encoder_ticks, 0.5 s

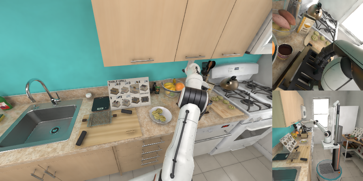R joints 42 47 53 -53 72 44, 582 -604 189, -1 1 -100, -10 -100 -1, 54, tips 21 30 177, 33 105 178, 9 105 178, -14 61 80, -31 59 73. Torso joints 587. Base. Camera 27 128 760, 78 -23 -58, -29 -96 0
2531,2579,2648,1444,2868,2552,54,21,30,177,33,105,178,9,105,178,-14,61,80,-31,59,73,587,0,0,2048

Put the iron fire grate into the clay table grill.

2543,2614,2587,1446,2875,2530,39,24,63,168,32,89,175,8,89,173,-14,61,79,-30,58,73,587,0,0,2048
